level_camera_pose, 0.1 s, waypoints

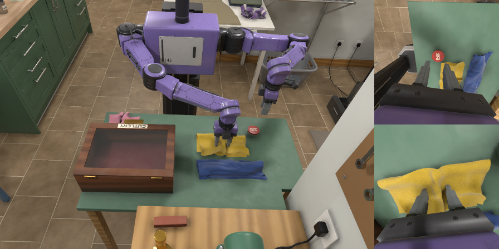R 195 917 740, 0 100 0, 100 0 1, 44. L 363 770 817, 0 100 0, -18 0 -98, 34. Base. Camera 931, 3 73 68, 100 -4 0
R549729435500600500600500501044 L591693454500600500482500402034 B500500500

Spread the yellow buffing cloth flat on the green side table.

R549730435500600500600500500038 L591692454
